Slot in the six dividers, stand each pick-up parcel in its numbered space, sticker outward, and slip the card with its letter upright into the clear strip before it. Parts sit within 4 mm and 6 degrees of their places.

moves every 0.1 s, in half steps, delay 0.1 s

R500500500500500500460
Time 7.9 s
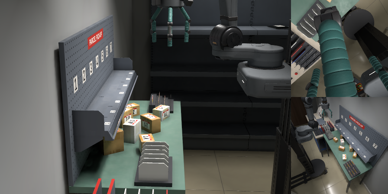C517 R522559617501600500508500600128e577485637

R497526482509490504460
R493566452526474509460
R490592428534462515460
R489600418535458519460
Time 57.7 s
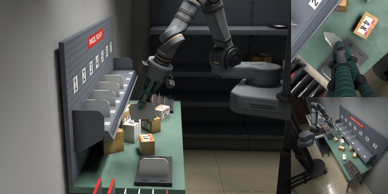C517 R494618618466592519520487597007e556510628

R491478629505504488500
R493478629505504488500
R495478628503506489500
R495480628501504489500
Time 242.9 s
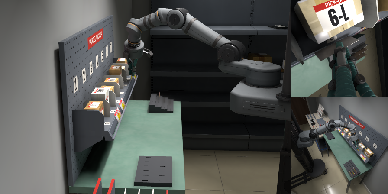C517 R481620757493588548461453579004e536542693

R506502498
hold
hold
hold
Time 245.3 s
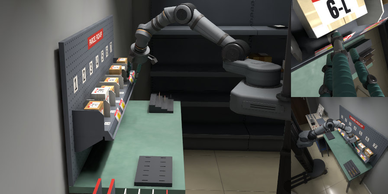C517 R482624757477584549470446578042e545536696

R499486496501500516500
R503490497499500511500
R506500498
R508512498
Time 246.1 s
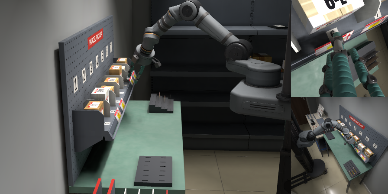C517 R484626757470582549475443578042e549534697

R502504499
R502504499
hold
hold
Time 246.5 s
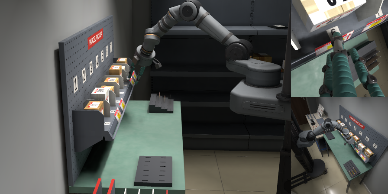C517 R484626756470582549475443578043e550534697

R523488514500502494479
R545480533502504487500
R561506561503506480500
R569542582502506477500
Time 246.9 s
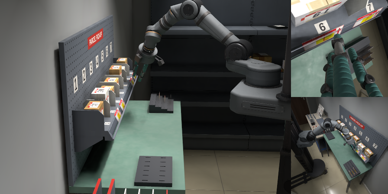C517 R493625764479583551472445578027e551534700

R570566592501504475500
R569572597503502474500
R569572595504500476500
R568570591502498479500
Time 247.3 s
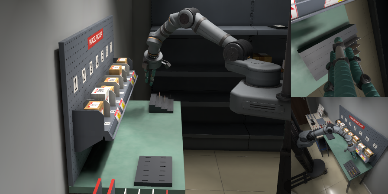C517 R508640784496586552463451579022e549548712

R558564579503496482500
R544556560504494486500
R524538533504496491500
R508522512
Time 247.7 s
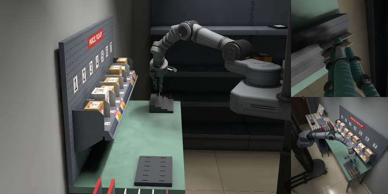C517 R519653797504585552456455577022e551561720

R499510502
hold
R501500502500500500500
hold
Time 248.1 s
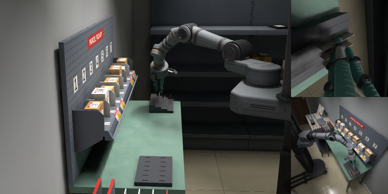C517 R519654797504585553455454577022e550563720

hold
R500520500
R500538500501500502500
R501538502
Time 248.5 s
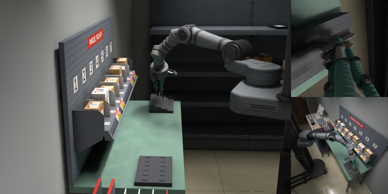C517 R519658797504585553456454577022e550566721

R499522502
R500510500
hold
hold
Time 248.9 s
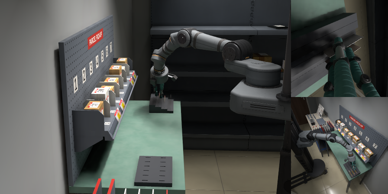C517 R519661797503585553456454577022e550568721

R500500500500500500478
hold
hold
hold
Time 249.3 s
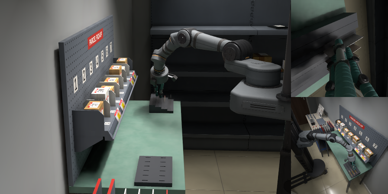C517 R519661797503585553456454577007e550568721

hold
hold
hold
hold
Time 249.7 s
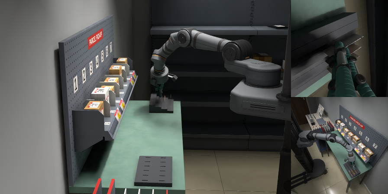C517 R519661797503585553456454577004e550568721

hold
hold
R498482501
R496462493
R482448459497502497500
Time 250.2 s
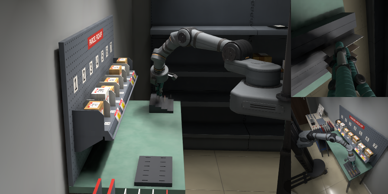C517 R518657797503585553456454577004e550564721

R469446420496506493500
R453450393495506491500
R449456381493506490500
R450460377493504491500
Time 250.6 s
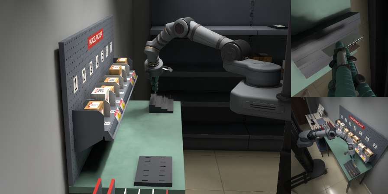C517 R509646776509586550456458580004e542552708

R452460376496504493500
R452460376e469468428
R452460376499502496500
R457460377
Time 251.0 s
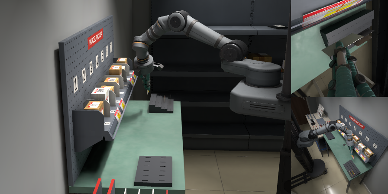C517 R499637750512586549456461581004e535544692

R456458375
R458458375500498500500
R460458374501498502500
R463456378501498504500
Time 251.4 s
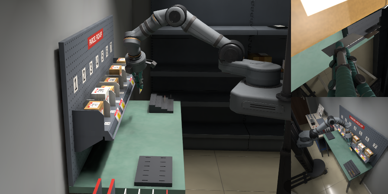C517 R489628723511586549456460580004e532536675

R465456377502498506500
R467456376502496508500
R470456380505496509500
R474462395505498509500
